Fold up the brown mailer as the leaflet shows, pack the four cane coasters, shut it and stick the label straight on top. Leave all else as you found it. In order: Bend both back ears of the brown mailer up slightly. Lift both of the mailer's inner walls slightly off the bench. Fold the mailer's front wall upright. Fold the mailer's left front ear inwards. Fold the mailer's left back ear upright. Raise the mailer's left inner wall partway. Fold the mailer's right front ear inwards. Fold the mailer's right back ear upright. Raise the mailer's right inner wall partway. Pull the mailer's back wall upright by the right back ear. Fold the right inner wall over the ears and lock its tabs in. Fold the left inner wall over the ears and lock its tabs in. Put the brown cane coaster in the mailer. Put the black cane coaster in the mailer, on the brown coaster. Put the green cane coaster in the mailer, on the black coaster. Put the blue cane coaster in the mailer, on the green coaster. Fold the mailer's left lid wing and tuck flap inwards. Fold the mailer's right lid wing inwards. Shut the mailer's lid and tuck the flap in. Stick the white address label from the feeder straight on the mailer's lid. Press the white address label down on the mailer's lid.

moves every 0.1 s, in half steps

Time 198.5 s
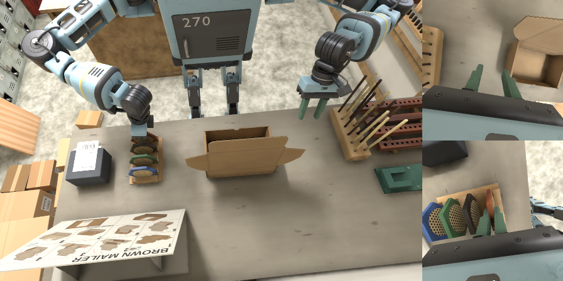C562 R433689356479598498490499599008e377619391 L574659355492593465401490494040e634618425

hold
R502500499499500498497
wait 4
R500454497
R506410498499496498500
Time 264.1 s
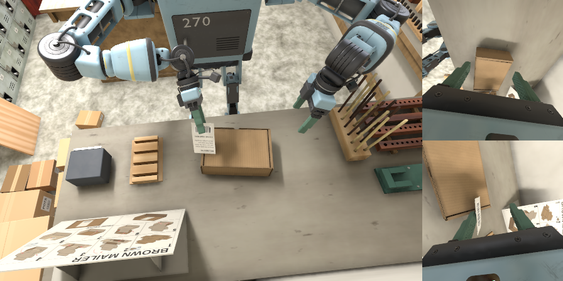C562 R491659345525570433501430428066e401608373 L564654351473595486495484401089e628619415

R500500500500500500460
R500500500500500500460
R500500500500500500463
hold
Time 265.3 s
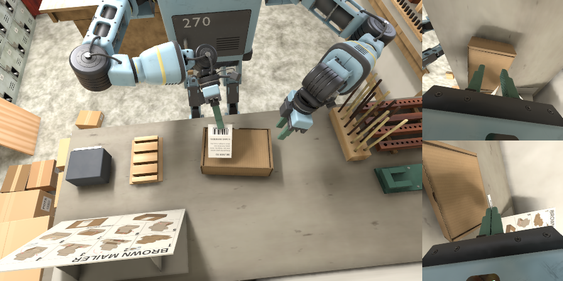C562 R507660347522557421499419441000e422614368 L549663343474596494496493400026e615624401

R556504509483502501500e576514495 L430536467510498500500
R528504506 L431538466510498500500
L446528471507500499500
L472514487
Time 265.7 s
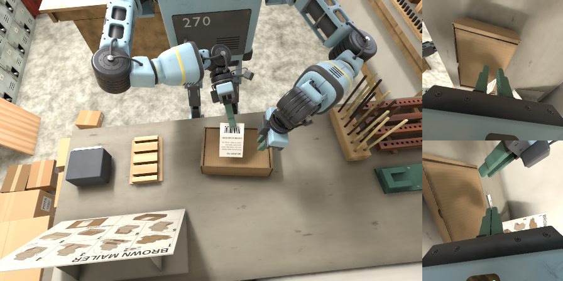C562 R514661348521551417499415447000e432616367 L535670336474597501496500400017e601627391

hold
hold
hold
hold
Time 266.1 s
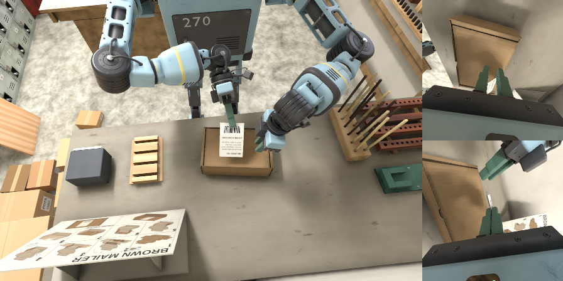C562 R515661349521551417499415447000e432616367 L534670336474597501496500400017e601627391

R499500498
R499500498
hold
hold
hold
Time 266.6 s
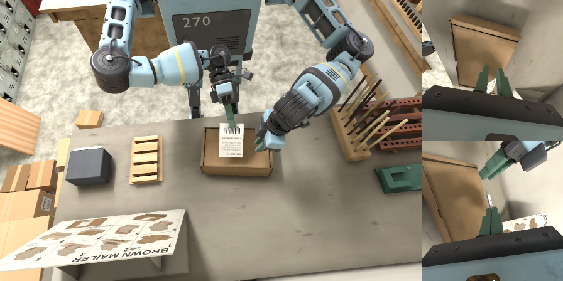C562 R514661348522551417499415447000e432616367 L534670336474597501496500400017e601627391

R500524503500502500500
R499548506500504500500
R502558512
R501552517 L494502499
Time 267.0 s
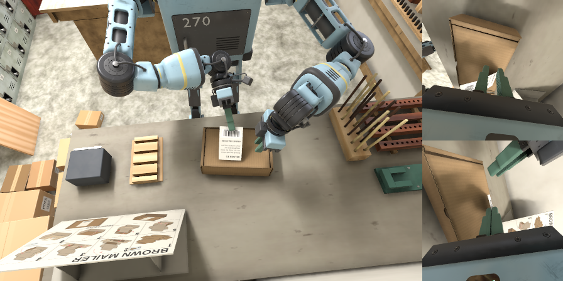C562 R514669350520551417498415447000e433621368 L534670336474597501496500400017e601627391

R499548518e512526506 L467510504
R500544516e512522506 L435522509
R500542510e509524505 L418530513
R499536506e507522505 L421532510
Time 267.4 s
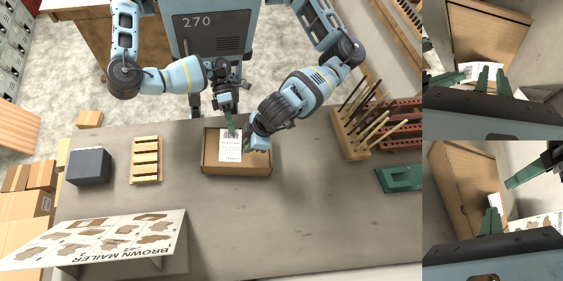C562 R514679353520551416498415448000e436627369 L523674337474597501496500400017e594630388

R500522503 L432544508
L448552506
L471546503
R500500500 L490534500e491508502
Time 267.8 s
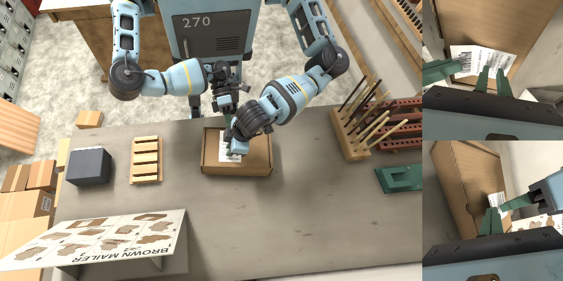C562 R514681353520551416498415447000e436629370 L511684338474597501496500400017e585635386

L500522500
R500498500500500500513 L500524500
L500524500
hold
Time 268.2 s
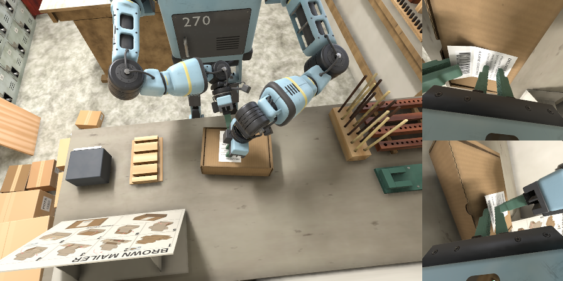C562 R514682353520551417498415447013e436628370 L511685338474596501496500400018e585634386

hold
hold
R500498497
R500496500
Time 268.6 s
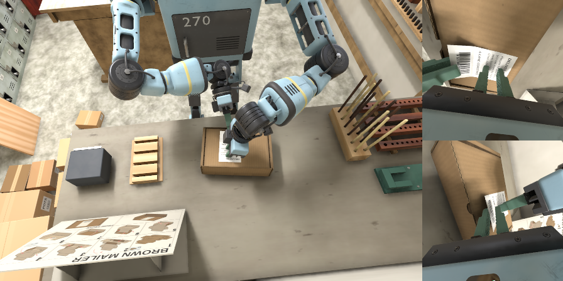C562 R514681354520551417498415447013e436628370 L511685338474597501496500400018e585634386

R498492510
R495490522
R494488528
R495488529
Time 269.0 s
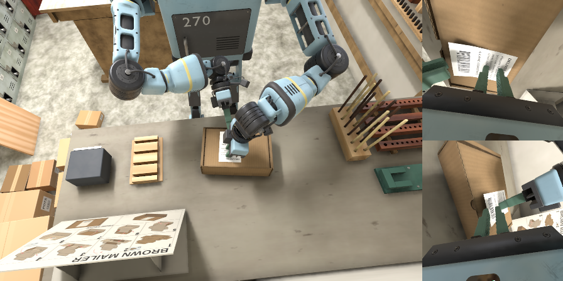C562 R514680358520551417498415447013e436629370 L511685338474597501496500400018e585634386

R495486529
R495484529
R497484528
R497486525e514498499
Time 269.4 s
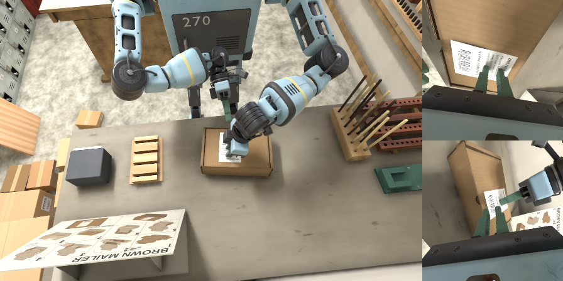C562 R513676365520551417498415447013e438630370 L511685338474597501496500400018e585634386

R498492514
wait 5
R500500497
hold
hold
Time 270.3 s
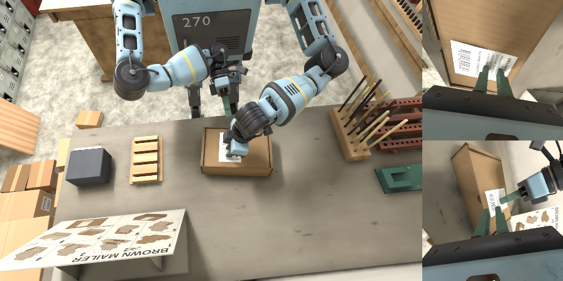C562 R513675367520551416498415447013e439629370 L511685338474597501496500400018e585634386

R464492490500502500517 L501506502
R428482484500500500540 L501490507
R411480482500500500540e408464497 L502486524
R412484483500500500533e406462504 L501488546
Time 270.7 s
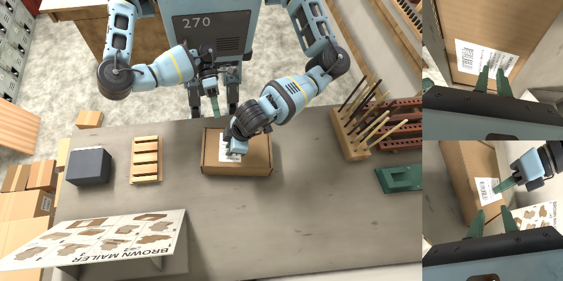C562 R500672364520551416498415447041e427625369 L511683340474597501496500400017e587634386

R413494485e404468511 L505498557
R413502485e401474518 L506504555
R412502483e400472526 L502512534
R416500485e405472533 L500524516
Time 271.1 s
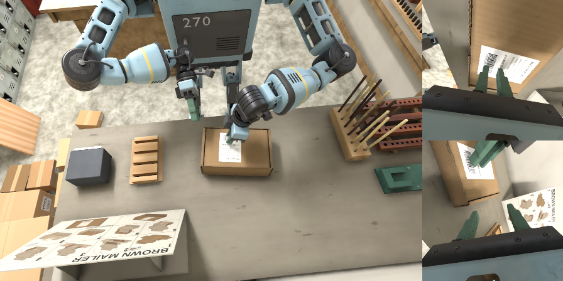C562 R481671361520551416498415447060e405618373 L512684351474597500496500400017e592636389

R450502492e442484524 L499526506
R485502497e482496509 L500520503
R500504500500500500500e500502500 L501520502
hold
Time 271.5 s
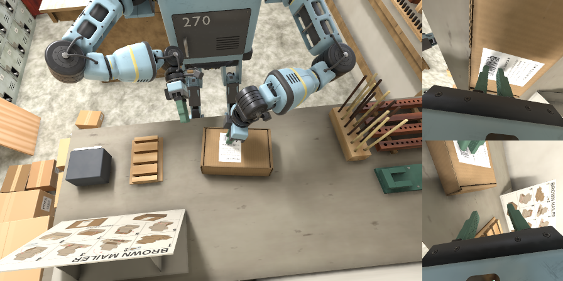C562 R475671360520551416498415447060e398616376 L512686351474596500496499400017e592637390

hold
hold
hold
L507484502503500497540
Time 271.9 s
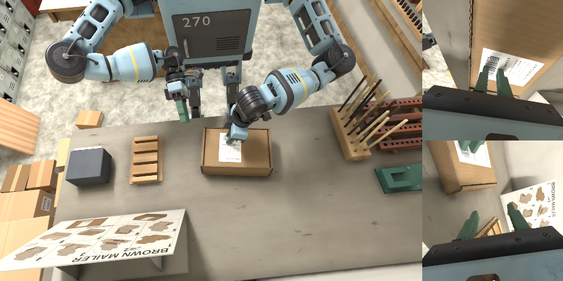C562 R475672360520551416498415447060e398616375 L512685351474597500496499400018e592637390

R500500497 L520448502503500497540
L548424499501500502540
L579428503501500502536e563458521
L595436503e571458530
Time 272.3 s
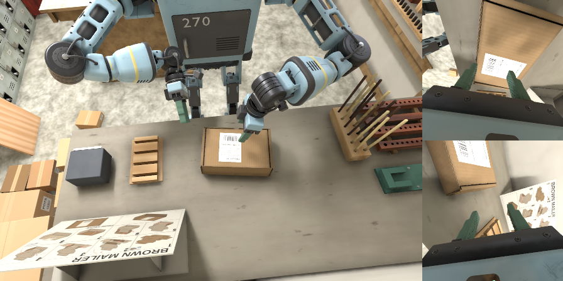C562 R475671360520551416498415448060e398616375 L525671352474597500497500400069e601631392

L597438502e568462533
L595442503
L589446502
L554464500
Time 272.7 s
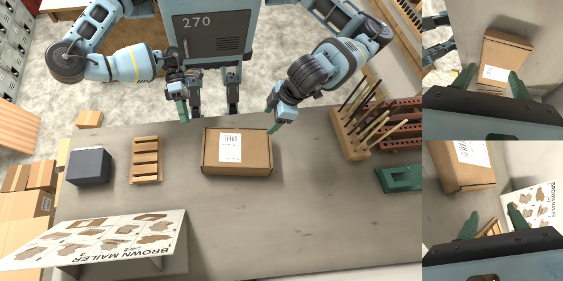C562 R475671360520551416498415448060e398616375 L544658352474597500497499400070e614623400

L518490501
hold
hold
hold
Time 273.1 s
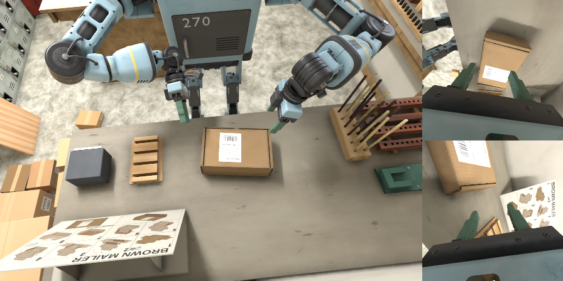C562 R475671359520551416498415447060e398616375 L545658353474597501496500400070e616623401

hold
hold
L500502500
hold
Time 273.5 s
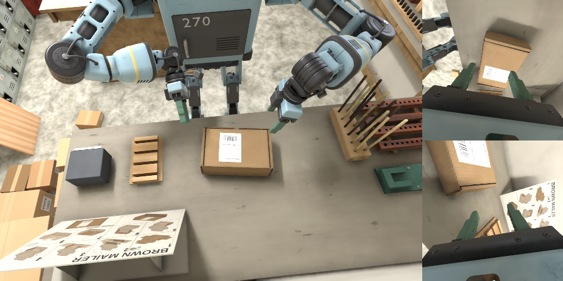C562 R475671359520551416498415447060e398616375 L545658353474597501496500400070e616623401

hold
hold
hold
hold
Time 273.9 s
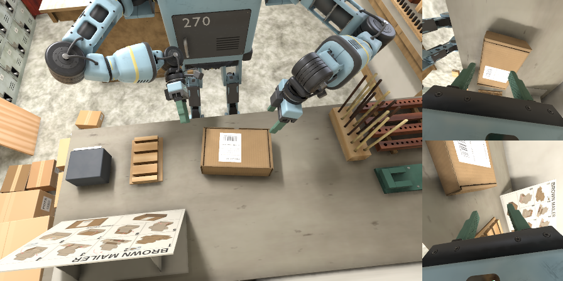C562 R475671360520551416498415447060e398616375 L545658353474597501496500400070e616623401

done
